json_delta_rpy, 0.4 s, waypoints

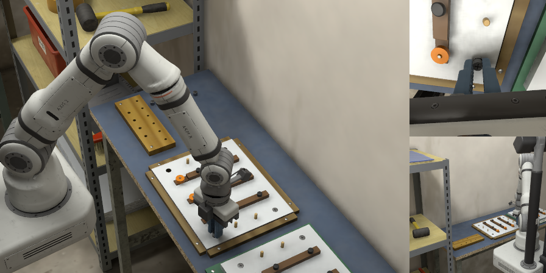R 389 -303 35, 0 0 -100, 17 -99 0, 13. Base. Camera -238 -1203 1344, 41 62 -67, 84 -55 0

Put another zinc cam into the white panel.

{"arm": {"position": {"x": -0.5, "y": 0.3, "z": -6.7}, "grip": 0.01}, "base": {"forward": 0.4, "left": 0.0, "turn_left": 0.0}}
